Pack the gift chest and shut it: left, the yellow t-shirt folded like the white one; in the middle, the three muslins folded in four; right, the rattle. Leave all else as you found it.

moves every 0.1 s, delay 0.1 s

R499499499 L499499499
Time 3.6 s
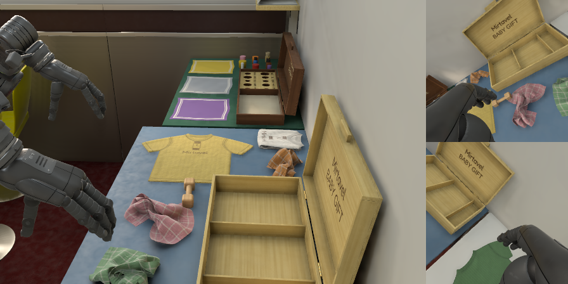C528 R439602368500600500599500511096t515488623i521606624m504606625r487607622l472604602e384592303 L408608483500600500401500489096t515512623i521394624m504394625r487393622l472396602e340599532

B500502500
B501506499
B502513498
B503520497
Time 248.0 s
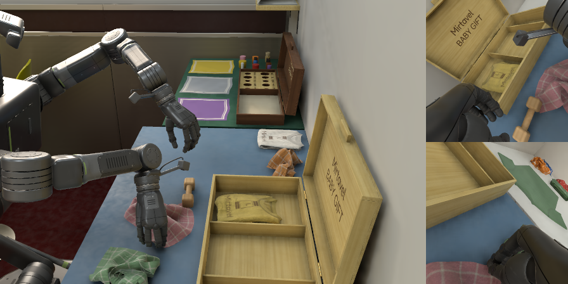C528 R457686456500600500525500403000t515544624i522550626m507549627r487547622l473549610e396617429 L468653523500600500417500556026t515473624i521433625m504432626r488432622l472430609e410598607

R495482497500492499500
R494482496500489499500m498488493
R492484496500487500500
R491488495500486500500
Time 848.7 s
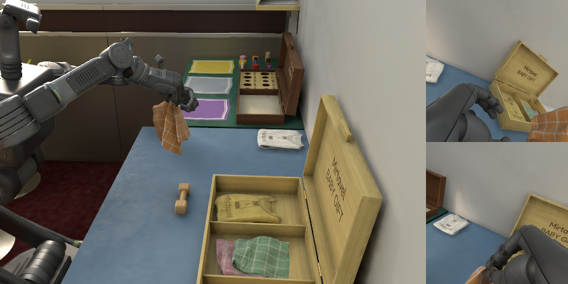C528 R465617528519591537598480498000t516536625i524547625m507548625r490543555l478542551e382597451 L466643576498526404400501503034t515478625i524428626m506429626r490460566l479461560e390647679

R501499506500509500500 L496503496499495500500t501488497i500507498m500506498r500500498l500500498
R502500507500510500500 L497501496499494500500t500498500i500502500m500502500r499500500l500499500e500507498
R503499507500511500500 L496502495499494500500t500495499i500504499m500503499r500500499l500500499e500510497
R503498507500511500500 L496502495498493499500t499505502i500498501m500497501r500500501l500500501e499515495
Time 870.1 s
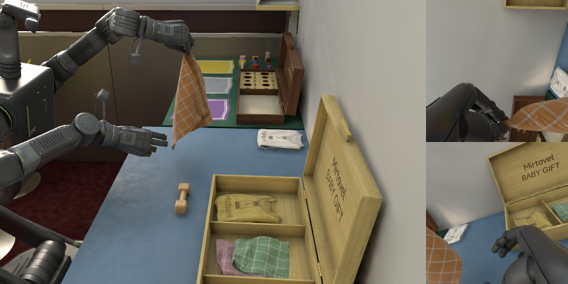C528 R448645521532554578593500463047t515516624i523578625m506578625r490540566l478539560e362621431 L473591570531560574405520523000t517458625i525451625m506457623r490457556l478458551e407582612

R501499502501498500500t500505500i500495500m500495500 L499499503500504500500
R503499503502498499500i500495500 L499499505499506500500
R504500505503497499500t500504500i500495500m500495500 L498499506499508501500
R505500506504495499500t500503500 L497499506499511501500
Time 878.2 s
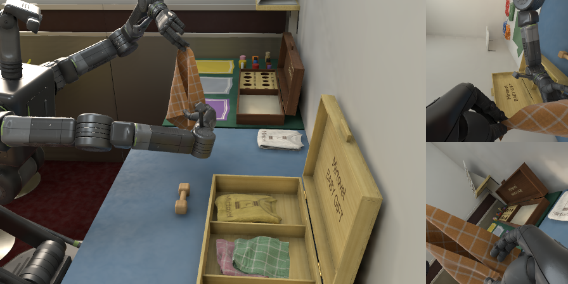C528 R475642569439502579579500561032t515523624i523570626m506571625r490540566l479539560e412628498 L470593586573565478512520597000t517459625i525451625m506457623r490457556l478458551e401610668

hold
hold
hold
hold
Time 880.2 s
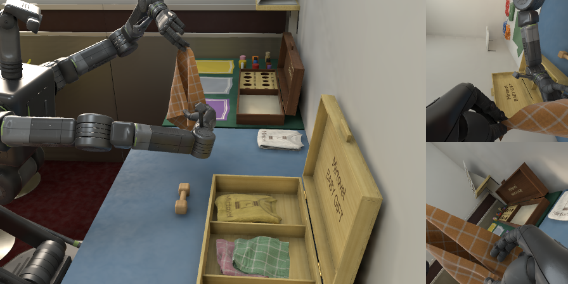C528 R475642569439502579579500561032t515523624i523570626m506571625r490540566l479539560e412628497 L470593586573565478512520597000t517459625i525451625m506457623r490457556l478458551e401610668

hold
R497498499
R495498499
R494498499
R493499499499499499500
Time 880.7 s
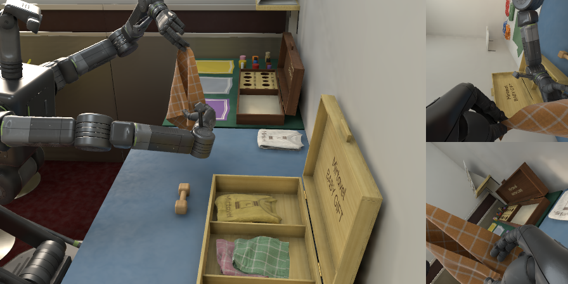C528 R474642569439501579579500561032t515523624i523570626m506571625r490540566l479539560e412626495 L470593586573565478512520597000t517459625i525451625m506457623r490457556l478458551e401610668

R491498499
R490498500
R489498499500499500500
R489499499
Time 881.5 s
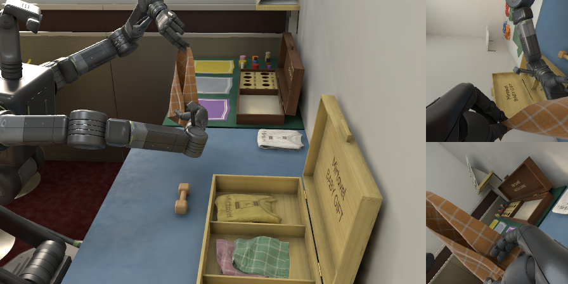C528 R467642569437503577577500563032t515523624i523570626m506571625r490540566l479539560e410621488 L470593586573565478512520597000t517459625i525451625m506457623r490457556l478458551e401610668

R494499499500499500500
R496499499
R497499499
hold
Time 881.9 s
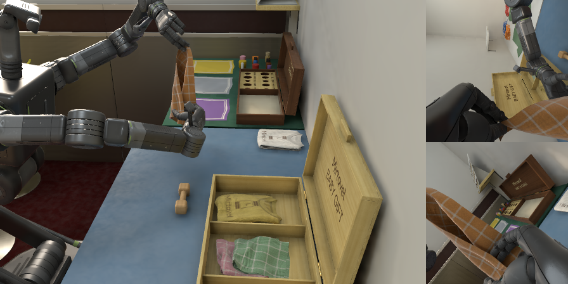C528 R466642569436502577577500564032t515523624i523570626m506571625r490540566l479539560e410620487 L470593586573565478512520597000t517459625i525451625m506457623r490457556l478458551e401610668

hold
hold
hold
hold
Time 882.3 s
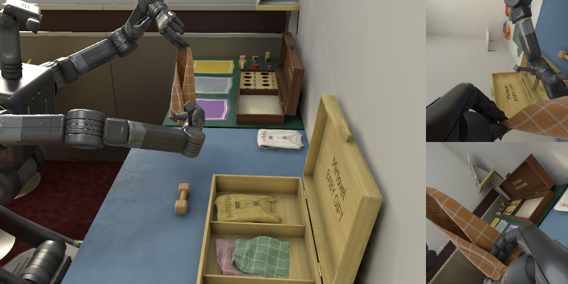C528 R465642569436503577577500564032t515523624i523570626m506571625r490540566l479539560e410620487 L470593586573565478512520597000t517459625i525451625m506457623r490457556l478458551e401610668

hold
hold
hold
hold
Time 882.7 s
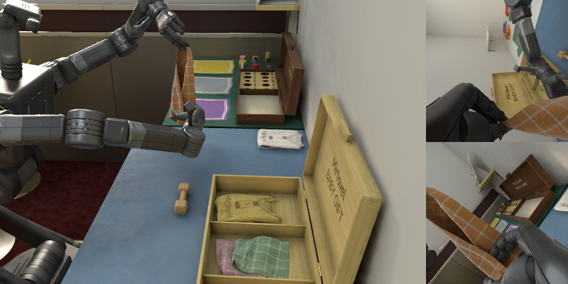C528 R465642569436503577577500564032t515523624i523570626m506571625r490540566l479539560e410620487 L470593586573565478512520597000t517459625i525451625m506457623r490457556l478458551e401610668

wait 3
R499499500t500505500i500494500m500495500
R500499500
R500499501t500505500i500494500m500495500
Rt500504500i500494500m500494500
R500498500t500504500i500494500m500495500
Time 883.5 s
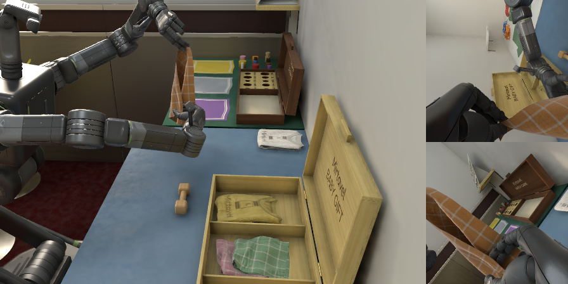C528 R466642570436503577577500564022t515528624i524564626m506566626r490540566l479539560e410620488 L470593586573565478512520597000t517459625i525451625m506457623r490457556l478458551e401610668

R501498500t500504500i500494500m500494500
Rt500504500i500494500m500494500
R500499500t500504500i500494500m500494500
R500499500t500504500i500493499m500494499
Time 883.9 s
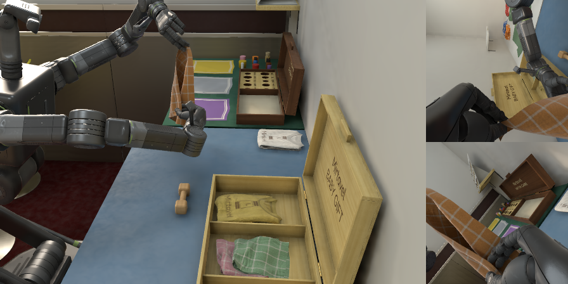C528 R466642570436503577577500564008t515533624i524556626m506557626r490540566l479539560e410621489 L470593586573565478512520597000t517459625i525451625m506457623r490457556l478458551e401610668

R500499501t500504500i500493499m500494500
Rt500504500i500494499m500495500
R499498500501500500500t500505500m500495500
R499499500t500505500m500495500
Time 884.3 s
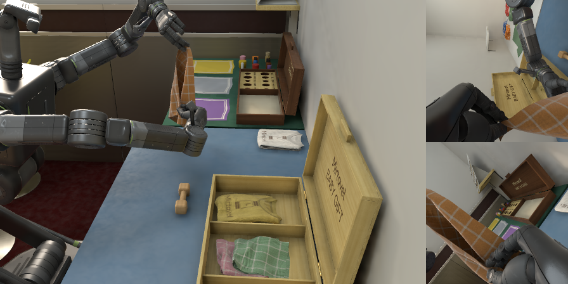C528 R467642571436502577577500564000t515537625i524549625m506551626r490540566l479539560e410621490 L470593586573565478512520597000t517459625i525451625m506457623r490457556l478458551e401610668

Rt500507499m500496499
Rt500506499i499498499
Rt502517494i497492497m498491495r500500499l500500499
Rt503529487i495487494m497485491r500500497l501500497
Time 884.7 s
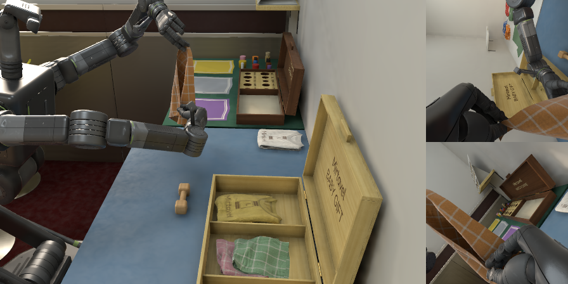C528 R467642571436502577577500564000t515537626i524548625m507550627r490540566l479539560e410622490 L470593586573565478512520597000t517459625i525451625m506457623r490457556l478458551e401610668

Rt505536482i494484492m497482488
Rm498482489r500500497l501500497
Rr500500497l501500497
Rr500500497
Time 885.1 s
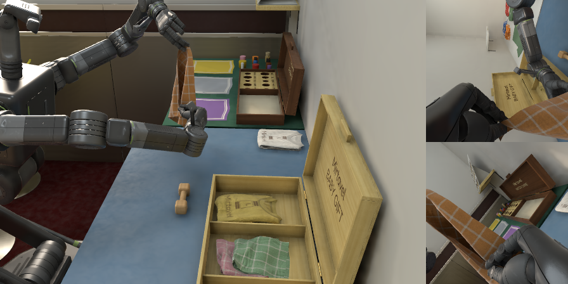C528 R467642571436502577577500564000t515541624i524546624m507547625r490540563l479539557e410622490 L470593586573565478512520597000t517459625i525451625m506457623r490457556l478458551e401610668

Rr500500497l500500498
Rr500501497l500500498
Rl500501498
Rr500501498
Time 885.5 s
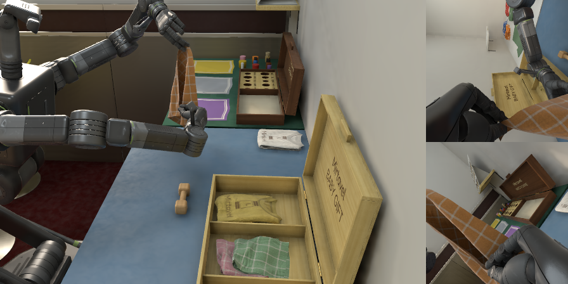C528 R467642571436502577577500564000t515541624i524546624m506547625r490540559l479539553e410622490 L470593586573565478512520597000t517459625i525451625m506457623r490457556l478458551e401610668

Rl500501499
Rr499501498l500501499
hold
Rr500501499l500501499
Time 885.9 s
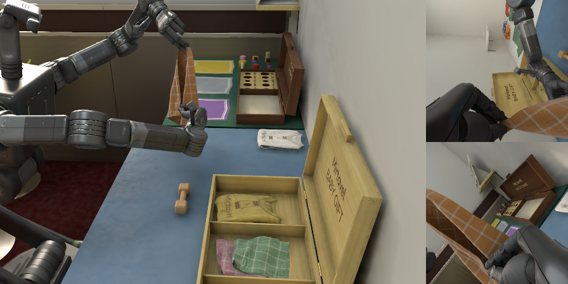C528 R467642571436502577577500564000t515541624i524546624m506547625r490541557l479541552e410622490 L470593586573565478512520597000t517459625i525451625m506457623r490457556l478458551e401610668

Rr500502499
hold
hold
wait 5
R498498498499502499500
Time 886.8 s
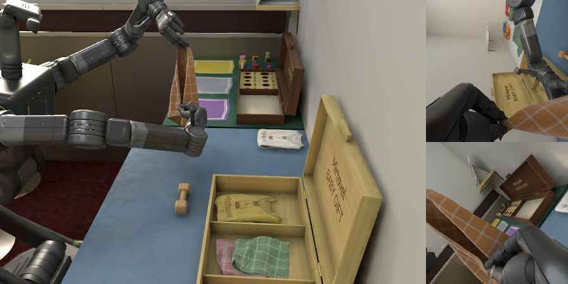C528 R467642571436502577577500564000t515541624i524546624m506546625r490543556l478542551e410622490 L470593586573565478512520597000t517459625i525451625m506457623r490457556l478458551e401610668

R496498497499504499500 L498499498500499500500
R494497496498507498500 L498499498500498501500
R492497495497510497500 L498500499500498501500
R490496495495513497500 L499500499500497502500
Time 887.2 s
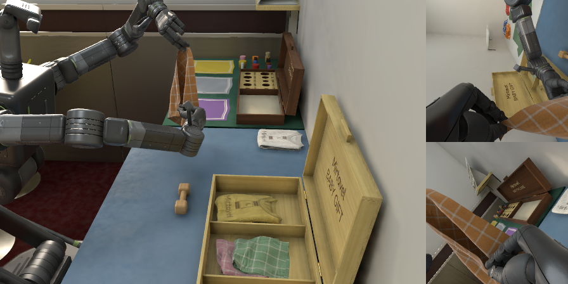C528 R466642570440504580580500560000t515541624i524546624m506546625r490543556l478542551e409618485 L470593586573565479510520597000t517459625i525451625m506457623r490457556l478458551e401609668

R488496495495514497500 L499501499501497502500
R487495494494515497500 L499501498501497503500
R487496494494515497500 L499501498500497503500
R487496495493515497500 L499501499500496503500
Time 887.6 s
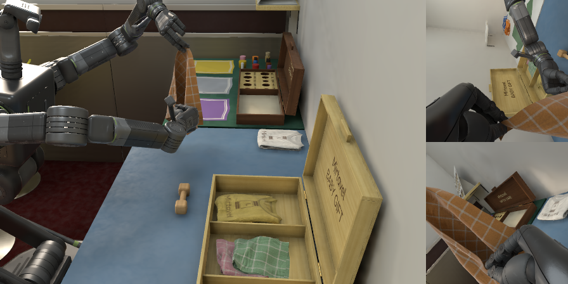C528 R462641569460514591592500540000t515541624i524546624m506546625r490543556l478542551e401609469 L470594586571568483505520598000t517459625i525451625m506457623r490457556l478458551e401608667

R487496496493515498500 L499502499501496504500e498494498
R488495496493514498500 L499502499501497504500
R487496497493514498500 L499501499500497504500
R487497497492514499500 L499503500500496505500
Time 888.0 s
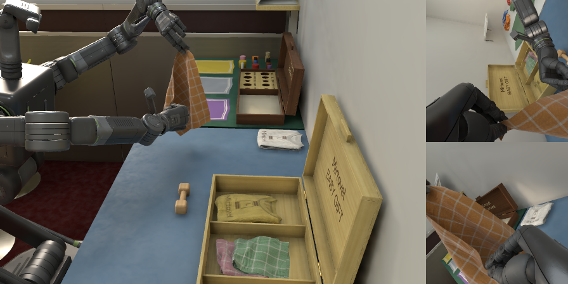C528 R458640567481524595598499520000t515541624i524546624m506546625r490543556l478542551e394611458 L470595586568572487499520598000t517458625i525451625m506457623r490457556l478458551e401606667

R487496497491514499500 L499503500500496506500
R487495497491514498500m498486491 L499502500500497506500
R487495497491515499500 L499502500500497506500
R487495497491515499500 L499503500501496507500
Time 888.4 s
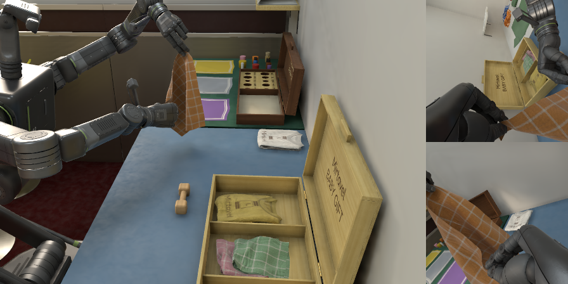C528 R453639566500536593600499500000t515541625i524546624m506545624r490543556l478542551e392622452 L470597586562578490492519598000t517458625i525451625m506457623r490457556l478458551e402605665

R487494498491514500500 L499504501501496507500
R487494499491513500500 L499504501500497507500
R487494499491513501500 L499504501500497507500
R487494499491514502500 L500504501500496508500
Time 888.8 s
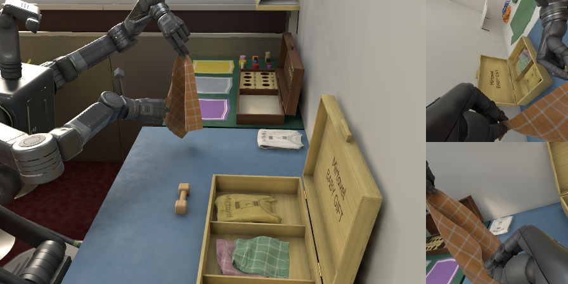C528 R449638565519547586598497480000t515541625i524546624m506545624r490543556l478542551e393619454 L470599586554584493485518597000t517458625i525451625m506457623r490457556l478458551e403604664

R487493499491514502500 L500504500500496508500
R486493500491513502500 L499505500500496507500
R486493500491514503500 L499505500499496507500
R486493500491514504500 L499506501499496508500
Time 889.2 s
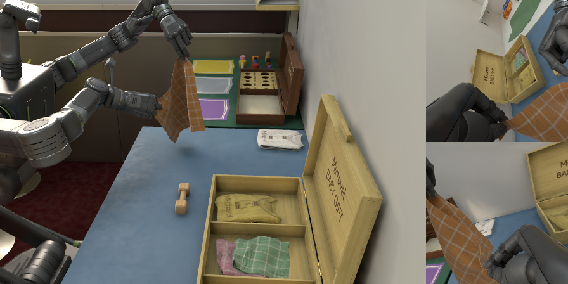C528 R445636564532557576593496464000t516541625i524546624m506545624r490543556l478542551e396612459 L470602587546589496478516596000t517458625i525451625m506457624r490457556l478458551e403603662

R486492500490514504500 L500506501499496508500
R487491500490514504500 L500507501499496508500
R487491500490513505500 L499507501499496508500
R487491500491513505500 L499507501498496508500
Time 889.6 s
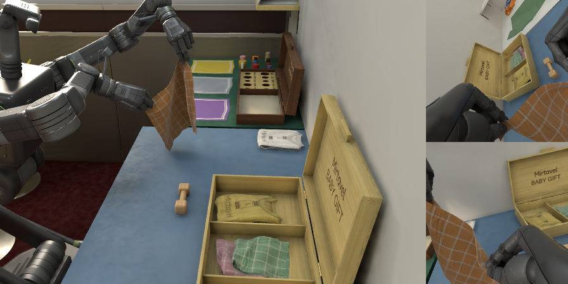C528 R439633563543570557583495444000t516541625i524546624m506544624r490543556l478542551e399599474 L469605587534594497470514594000t517458625i525451625m506457624r490457556l478458551e405604661

R487491500491512506500 L499507501498497509500e501500498
R487491500490511506500 L500508501498497509500
R487490500490510507500e494474527 L500508500497497509500
R487491501491510508500e490472525 L499511500497497510500
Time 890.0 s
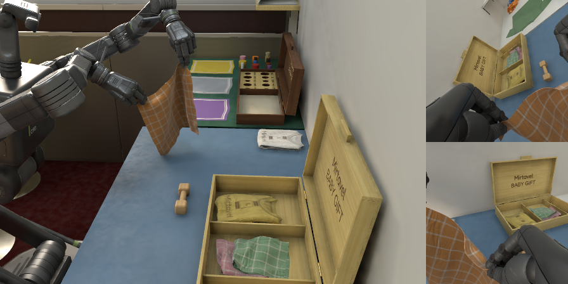C528 R434630563545580539573493432000t516541625i524547625m506544624r490543556l478542551e399588485 L469609588522597495464513592000t517458625i525451625m506457624r490457556l478458551e405604660

R488490501491509509500e487471525 L500510500497497510500
R487489501491509509500e485471525 L499509500497498510500
R487489500491509509500e484474525 L498511501497498510500
R488489500491509510500e484476525 L498513501496498511500
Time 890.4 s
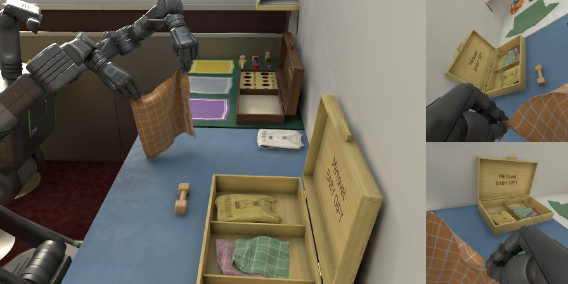C528 R429627563538589523564492423000t516541625i524547625m506544623r490543556l478542551e392577495 L469614588508599491459512590000t517458625i525451625m506457624r490457556l478458551e407607659

R488489500491509511500e484479525 L499513501496497512500
R489490500492508510500e484481523 L499512500496497511500
R491492500493507508500e485485520 L498510499496498509500
R493493500495505506500e488489516 L498506500497499506500
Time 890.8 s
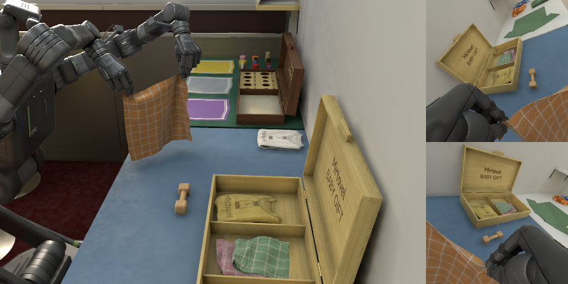C528 R425624563528596508556491418000t517541625i524548625m506544623r490543556l478542551e387570503 L468619589494599485454510588000t517458625i525451625m506457624r490457556l478458551e408610659

R494495500497503504500e492493511 L498504500498499504500
R497496499498501502500e496496506
Re499499502 L499500499500500501500
hold
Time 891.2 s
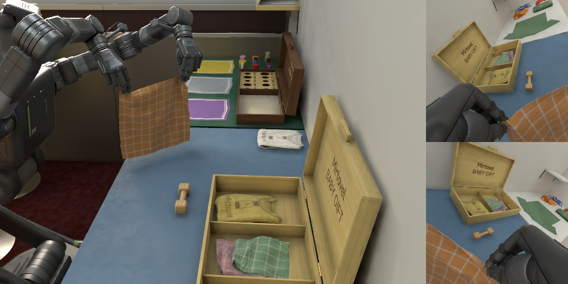C528 R422621563522598501553489416000t517541625i524548625m506543623r490543556l478542551e383566508 L468621589488598482452510587000t517458625i525451625m506457624r490457556l478458551e408611659

hold
hold
hold
hold
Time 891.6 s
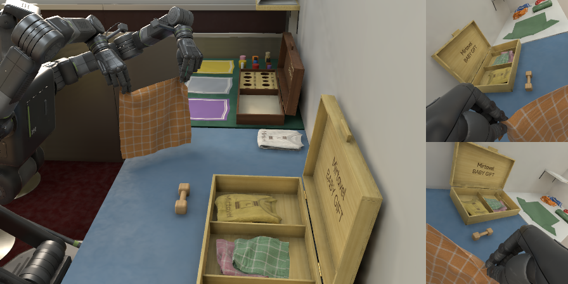C528 R423622563522598501553489416000t517541625i524548625m506543623r490543556l478542551e383566508 L468622589487598482453510588000t517458625i525451625m506457624r490457556l478458551e408612659

hold
hold
hold
hold
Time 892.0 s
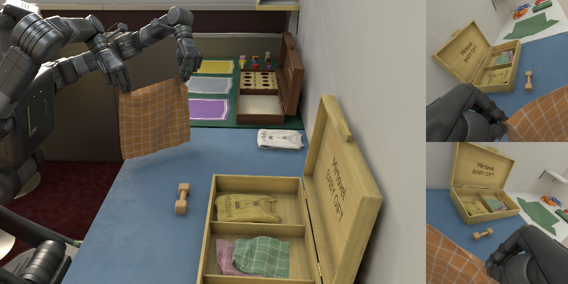C528 R423621563522598501553489416000t517541625i524548625m506543623r490543556l478542551e383566508 L468622589487598482453510588000t517458625i525451625m506457624r490457556l478458551e408612659

hold
hold
hold
hold
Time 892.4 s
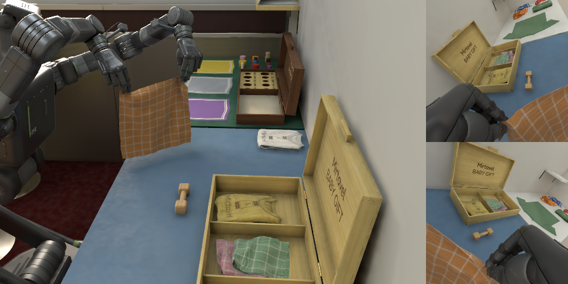C528 R423622563522598501553489416000t517541625i524548625m506543623r490543556l478542551e383566508 L468622589487598482453510588000t517458625i525451625m506457624r490457556l478458551e408612659

hold
hold
hold
hold
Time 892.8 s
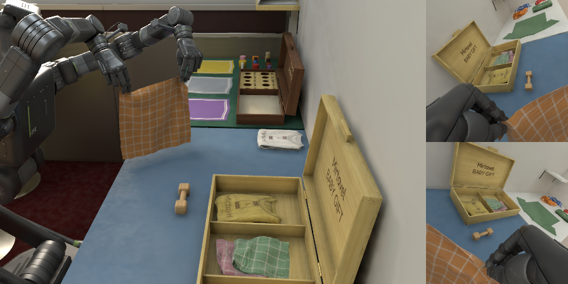C528 R423622563522598502553489416000t517541625i524548625m506543623r490543556l478542551e383566508 L468622589487598482453510588000t517458625i525451625m506457624r490457556l478458551e408612659

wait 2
R499502498 L499500497
R499504496501500500500 L500503496
R499507493 L501506494
R500509491501501500500 L502508492
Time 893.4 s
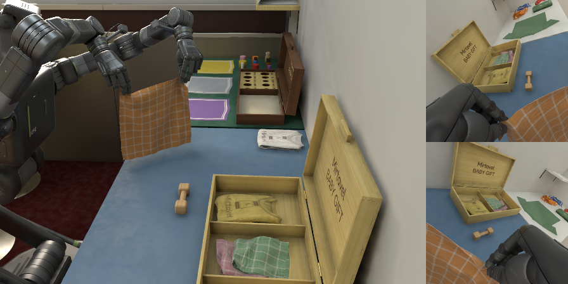C528 R423623562522597502553490416000t517541625i524548625m506543623r490543556l478542551e384567506 L468623588487598482453510588000t517458625i525451625m506457624r490457556l478458551e409612659

R502512488 L504511489
R503513486501500501500 L506513487501500500500
R505512484502500501500 L507512486502500501500e507501488
R506509483502500501500 L508509485502500501500e507497486
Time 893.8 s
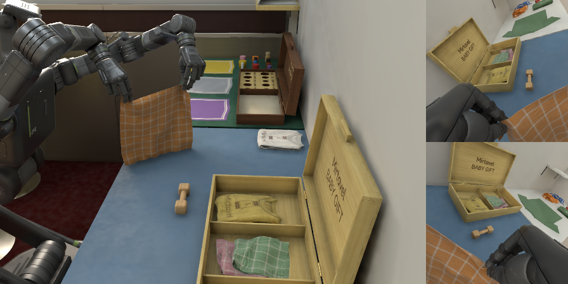C528 R424628557521598504552492415000t517541625i524548625m506543623r490543556l478542551e385568503 L470628584487598483453509588000t517458625i525451625m506457624r490457556l478458551e410614656

R507507483502500501500 L508506483502500500500
R508505483502500501500 L508505482502500500500
R509505482501500501500 L508505482502500501500
R509505481501500501500e501504484 L508505482502500501500
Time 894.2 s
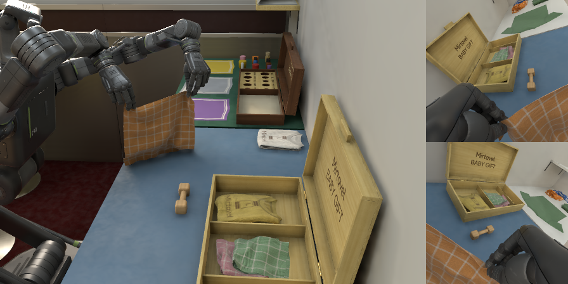C528 R428632550520598506552495415000t517541625i524548625m506544623r490543556l478542551e387572493 L475632576485598486453505588000t517458625i525451625m506457624r490457556l478458551e414613648

R509506482501500501500 L508505482
R508506483 L508506483
R507508484 L508508484
R507509484 L508509484
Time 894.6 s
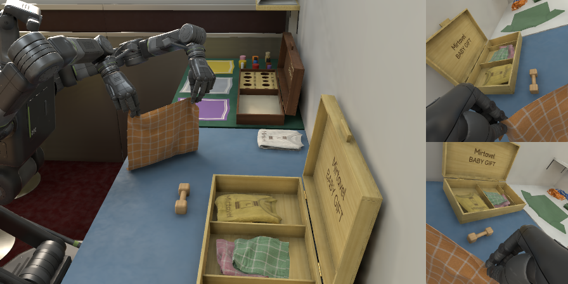C528 R432635543519598507553496415000t517541625i524548625m506544623r490543556l478542551e388574487 L479635570485598487453504588000t517458625i525451625m506457624r490457556l478458551e417613640

R507510485 L507509484
R507510485 L507510485
R507511485 L506511486
R507512485 L506512486
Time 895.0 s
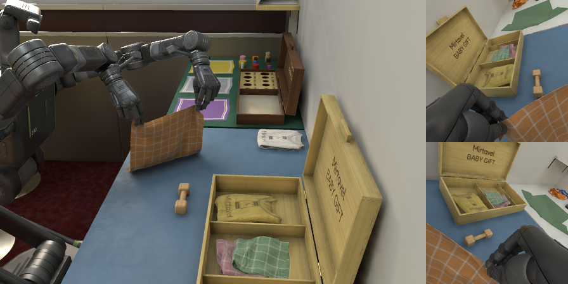C528 R436639537519598507553496415000t517541625i524548625m506544623r490543556l478542551e388576483 L482639564485598487453504588000t517458625i525451625m506457624r490457556l478458551e419615635

R507512486 L507512485
R507512486 L507512486
R506513486 L506512486499500499500
R506513486499500499500 L506512487
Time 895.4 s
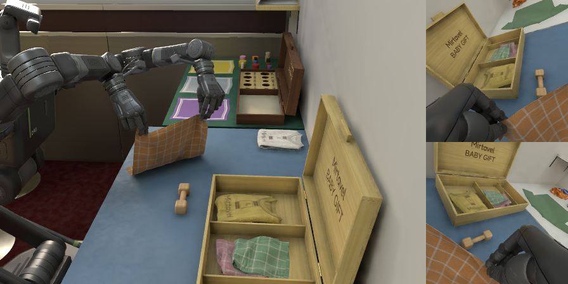C528 R439646531519598507553496415000t517541625i524548625m506544623r490543556l478542551e390580478 L486645557485598487453505588000t517458625i525451625m506457624r490457556l478458551e421618627

R506512487 L506512488
R505513488499500499500 L505512488499500499500
R505513488498500499500e503506497 L505513488498499499500
R506513489498500499500e503505498 L505514488498499499500
